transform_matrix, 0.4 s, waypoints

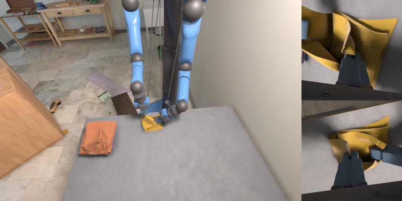R 461 126 881, 1 18 -98, -62 77 13, 2. L 448 202 822, 45 -59 -67, -41 52 -74, 3. Base. Camera 893 529 1643, -53 -42 -73, -57 82 -6
right matrix: -0.782 -0.623 0.013 0.461 -0.611 0.771 0.180 0.126 -0.122 0.133 -0.984 0.881; gripper: 0.002
left matrix: -0.789 -0.414 0.454 0.448 -0.614 0.525 -0.589 0.202 0.005 -0.744 -0.668 0.822; gripper: 0.003
base: 0.000 0.000 0.000

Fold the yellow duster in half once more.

right matrix: -0.784 -0.621 -0.003 0.461 -0.609 0.767 0.200 0.129 -0.122 0.159 -0.980 0.879; gripper: 0.004
left matrix: -0.787 -0.415 0.455 0.448 -0.616 0.524 -0.588 0.202 0.006 -0.743 -0.669 0.821; gripper: 0.005
